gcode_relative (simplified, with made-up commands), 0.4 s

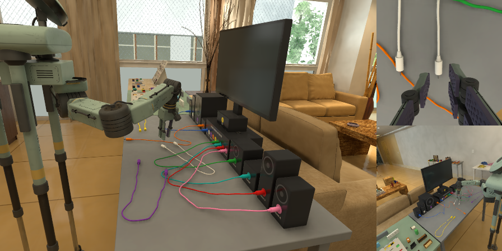R 628 17 79, -9 17 -98, -88 -47 0, 26. Base. Camera 481 -1053 487, 23 92 -32, 97 -23 4

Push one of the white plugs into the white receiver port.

G91 G1 X22.1 Y10.0 Z-12.8 A-3.1 B-1.9 C-2.1 S25.8
